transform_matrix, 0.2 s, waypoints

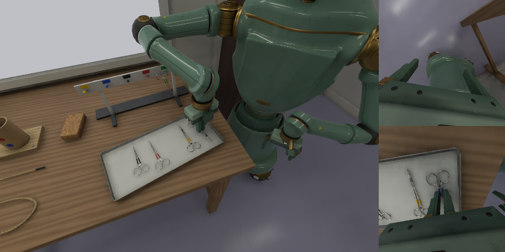R 461 -166 797, 2 1 -100, -92 40 -1, 9. L 285 139 616, 0 0 -100, 0 -100 0, 110. Camera 819 6 1299, -53 -33 -78, -51 86 -2
right matrix: -0.401 -0.916 0.016 0.461 -0.916 0.401 0.007 -0.166 -0.013 -0.012 -1.000 0.797; gripper: 0.009
left matrix: 1.000 0.001 -0.001 0.285 0.001 -1.000 0.000 0.139 -0.001 0.000 -1.000 0.616; gripper: 0.110

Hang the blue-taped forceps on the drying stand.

right matrix: -0.405 -0.914 0.019 0.464 -0.914 0.405 -0.001 -0.171 -0.007 -0.018 -1.000 0.823; gripper: 0.000
left matrix: 1.000 0.001 0.000 0.285 0.001 -1.000 0.000 0.139 0.000 0.000 -1.000 0.616
